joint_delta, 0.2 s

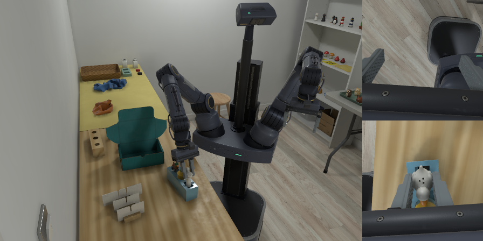R joints 5 43 27 85 -33 49 -21, 569 -68 123, 21 28 -94, 80 -60 0, 26. L joints 3 -12 1 99 -20 92 -3, 304 326 319, 0 0 -100, 0 -100 0, 110. Torso joints 469. Base. Camera 1485 307 917, -80 -36 -47, -41 91 1

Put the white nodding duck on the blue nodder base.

R507517491515489464497490 B500500500
